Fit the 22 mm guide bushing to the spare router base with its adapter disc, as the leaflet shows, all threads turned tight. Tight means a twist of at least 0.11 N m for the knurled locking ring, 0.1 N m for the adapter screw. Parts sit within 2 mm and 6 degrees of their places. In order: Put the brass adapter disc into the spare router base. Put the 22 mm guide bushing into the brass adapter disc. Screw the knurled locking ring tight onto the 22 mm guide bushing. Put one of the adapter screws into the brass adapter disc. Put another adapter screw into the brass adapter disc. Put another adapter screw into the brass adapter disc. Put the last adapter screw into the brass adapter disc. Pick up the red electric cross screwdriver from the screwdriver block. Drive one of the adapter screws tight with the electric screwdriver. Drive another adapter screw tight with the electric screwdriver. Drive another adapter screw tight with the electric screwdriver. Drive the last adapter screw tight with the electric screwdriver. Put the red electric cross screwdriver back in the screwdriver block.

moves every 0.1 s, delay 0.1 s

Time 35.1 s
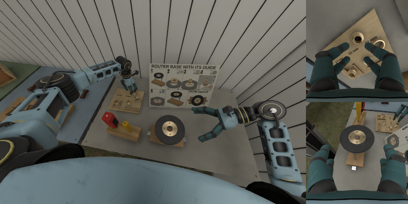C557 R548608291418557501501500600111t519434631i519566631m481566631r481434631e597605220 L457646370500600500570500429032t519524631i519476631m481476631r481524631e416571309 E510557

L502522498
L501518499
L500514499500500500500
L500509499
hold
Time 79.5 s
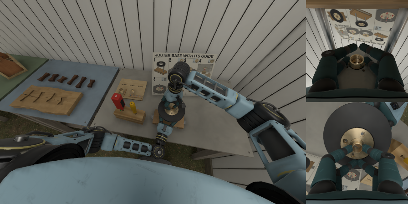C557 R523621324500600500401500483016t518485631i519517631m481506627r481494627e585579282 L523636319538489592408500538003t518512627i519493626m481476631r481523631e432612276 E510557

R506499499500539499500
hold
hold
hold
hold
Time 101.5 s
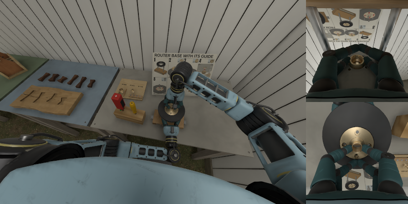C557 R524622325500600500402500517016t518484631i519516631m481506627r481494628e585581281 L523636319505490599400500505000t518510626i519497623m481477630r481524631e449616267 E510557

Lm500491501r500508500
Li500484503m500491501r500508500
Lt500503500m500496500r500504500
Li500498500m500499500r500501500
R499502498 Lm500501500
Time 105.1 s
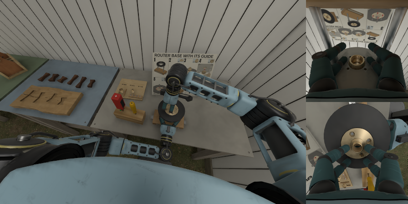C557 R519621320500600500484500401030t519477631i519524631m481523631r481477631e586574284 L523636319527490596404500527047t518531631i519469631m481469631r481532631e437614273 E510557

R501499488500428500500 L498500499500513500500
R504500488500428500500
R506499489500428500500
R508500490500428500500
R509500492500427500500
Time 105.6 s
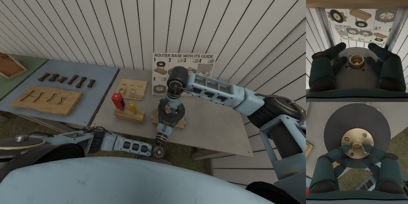C557 R520621316500600500573500431030t519477631i519524631m481523631r481477631e589570284 L523636319538490592408500538047t518531631i519469631m481469631r481531631e432612276 E510557

R510499494500427500500
R511499496500427500500
R511499499500431500500
R509501500500438500500 Lr500502500
R507501501500450500500
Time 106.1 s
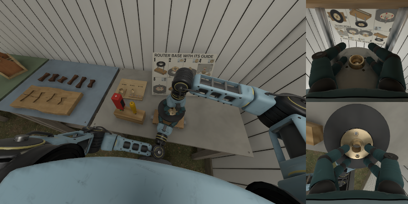C557 R524621315500600500598500519030t519477631i519524631m481523631r481477631e593566282 L523636319538490592408500538047t518531631i519469631m481469631r481530631e432612276 E510557

R504500500500468500500
R502500500500483500500
hold
hold
hold
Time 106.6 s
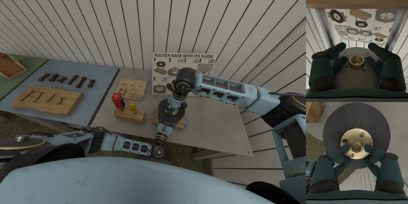C557 R526621316500600500589500546030t519477631i519524631m481523631r481477631e594565282 L523636319538490592407500538047t518531631i519469631m481469631r481531632e431612276 E510557

hold
Lr500503501
hold
R499500499 L499499500
hold
Lr500502500
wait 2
Rt500510500i500490500m500491500r500509500 Lt500490500i500510500m500510500r500491500
Rt500502499i500496499m500496499r500503499 Lt500488500i500512500m500512500r500488500
Rt500502500i500497500m500498500r500501500 Lt500491500i500508500m500509500r500491500
Ri500494500m500495500r500504500 Lt500498499i500504499m500505499r500495499
Ri500495500m500496500r500503500 Lt500497498i500507497m500510496r500490496
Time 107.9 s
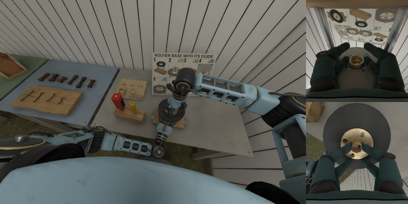C557 R526621315500600500589500546022t519481631i519519631m481519631r481481630e594565282 L523636319538490592408500538027t518521631i519478631m481474632r481524632e431612276 E510557

Ri500495500r500504500 Lt500494497i500513495m500516494r500484494
Ri500501499m500497500r500504500 Li500511496m500516495
Rt500503499i500495498m500497499r500502499
Rt500507498i500489496m500491497r500507498 Li500502499
Rt500511496i500482493m500486494r500512494
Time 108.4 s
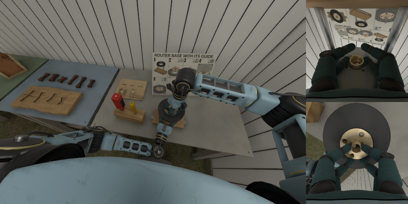C557 R526621315500600500589500546019t519481631i519516631m481513630r481486630e594565282 L523636319538490592408500538009t518515628i519490627m481476631r481523631e431612276 E510557

Rt500511496i500482493m500487494r500512495
Rt500511496i500482493m500491496r500509496
hold
hold
hold
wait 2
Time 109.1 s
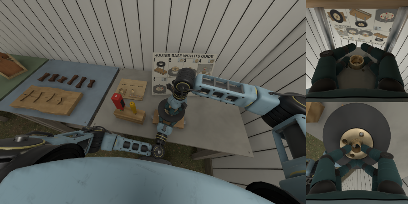C557 R526621315500600500589500546016t519482631i519515631m481505627r481493627e594565282 L523636319538490592408500538009t518515628i519490627m481476631r481523631e431612276 E510557

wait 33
R499500499500504500500
R497500498500515500500
R495499497500529500500
R492499497500547500500
R489499498500560500500
R488500500500569500500
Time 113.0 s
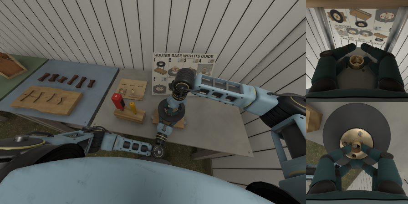C557 R524621315500600500599500515016t518482631i519515631m481505627r481493627e593567282 L523636319538490592408500538009t518515628i519490627m481476631r481523631e431612276 E510557

R488500501500573500500
R488500503500574500500
R489499504500574500500
R490499506500574500500
R491499508500574500500
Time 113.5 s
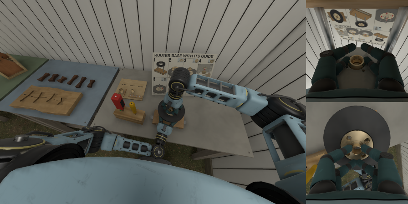C557 R520621317500600500568500427015t519484630i519515631m481505627r481493627e588570283 L522636319538490592408500538009t518515628i519490627m481476631r481524631e431612276 E510557

R493499509500575500500
R495500510500575500500e489514500
R497499511500575500500
R500500511500574500500
R503499511501574500500
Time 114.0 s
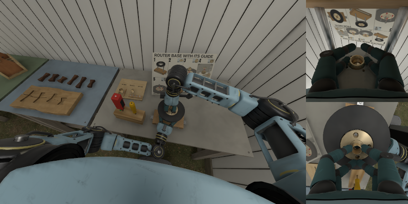C557 R519622321500600500474500403015t519484630i519516632m481505627r481493627e585575284 L522636319538490592408500538009t518515628i519490627m481477631r481524631e431612276 E510557

R505500510501574500500t500508498i500481492
R508499508501575500500
R509500506500572499500
R510500504500565499500
R508501502500552500500
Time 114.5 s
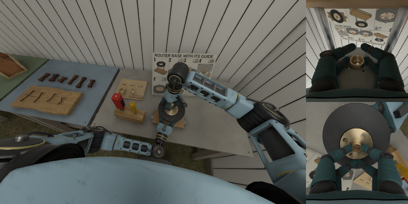C557 R522622324500600500405500468016t519483631i519516632m481505627r481493627e584579282 L523636319538490592408500538009t518515628i519490627m481476631r481524631e432612276 E510557

R506504500500533500500
R503505500
R502505499
L499500499
Lm500515495
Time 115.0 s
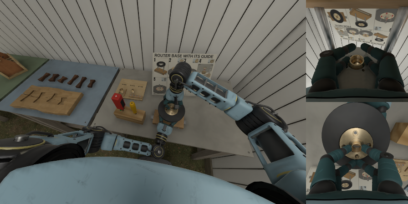C557 R523622325500600500400500505016t518483631i519515631m481505627r481493627e585581281 L523636319538490592408500538009t518515628i519490627m481476631r481524631e432612276 E510557

hold
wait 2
Lt500494498i500508497m500524491r500476491
Lt500486493i500520489m500536482r500464482
L500500499501498500500t500485493i500521488m500538480r500462480
L500500498501494500500t500490495i500514491r500463479
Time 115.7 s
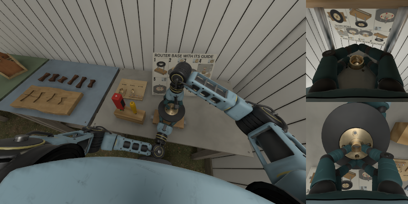C557 R523622325499600499400500505016t518483631i519515631m481505627r481493627e585581281 L523636319538490592408500538000t518509626i519498623m481476631r481522631e432612276 E510557

L501500498500489500500t500496499i500506497m500531486r500470486
L501500497500484500500t500503501i500496501m500522491r500479491
L501500497500482500500t500509503i500487504m500512496r500489496
L501500497500481500500t500515504i500480506m500502499r500498499
L501500498500482500500t500508502i500489504m500509498r500491497
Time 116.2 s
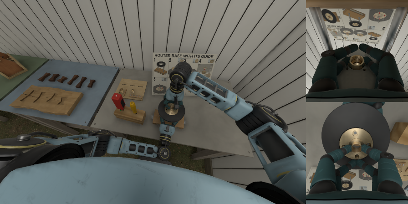C557 R523622325499600499400500505016t518483631i519515631m481505627r481493627e585581281 L523636319521490597402499521013t518517629i519488627m481476630r481524631e440615271 E510557

L501500499500484500500t500493497i500510496m500525491r500475490
L501499500500487500500t500479490i500529484m500538481r500462480
Lt500481491m500539480r500462479
Lt500489495i500516490
L500500499t500498500i500504499m500531487r500470486
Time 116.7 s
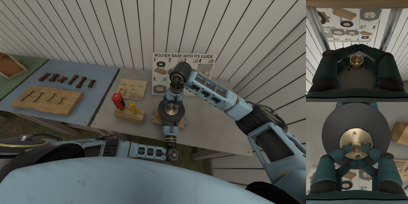C557 R523622325499600499400499505016t518483631i519515631m481505627r481493627e584581281 L523636319506490599400499506000t518509624i519498622m481476630r481522631e448616268 E510557

Lt500504503i500495503m500522493r500479492
Lt500510504i500487505m500512497r500488496
Lt500515505i500479507m500502500r500498499
Lt500502501i500496502m500517495r500483494
Rt500511496i499481492m500493497r500508497
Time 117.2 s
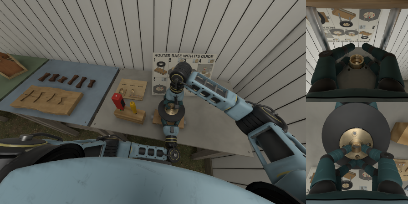C557 R523622325499600499400500505016t518483631i519515631m481505627r481493627e585581281 L523636319505490599400499505021t518521630i519484628m481475630r481524631e449616268 E510557

Lt500501500i500499500m500509498r500491497
Lt500511502i500486503m500498500r500503500
Lt500515502i500481503m500493500r500508500
Lt500510501m500493500r500508500
Li500492501m500494501
